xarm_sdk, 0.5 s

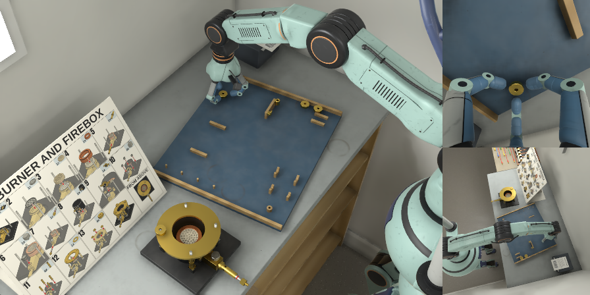R 666 -22 19, 0 -1 -100, 84 55 0, 37, tips 0 -27 132, 23 13 132, -23 14 132. Base. Camera -48 901 1229, 39 -49 -78, -79 -61 0
arm.set_servo_cartesian([666.4, -21.8, 18.6, -179.9, 0.5, 123.0])
arm.set_gripper_position(221)
arm.move_thumb(0.0, -26.8, 132.1)
arm.move_index(22.8, 13.1, 132.4)
arm.move_middle(-22.7, 13.5, 132.5)
base.move(0.0, 0.0, 0.0)

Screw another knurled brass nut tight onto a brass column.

arm.set_servo_cartesian([666.7, -22.0, 11.2, -180.0, 0.6, 123.0])
arm.set_gripper_position(168)
arm.move_thumb(0.0, -21.8, 132.1)
arm.move_index(18.8, 11.1, 132.4)
arm.move_middle(-18.7, 10.5, 132.5)
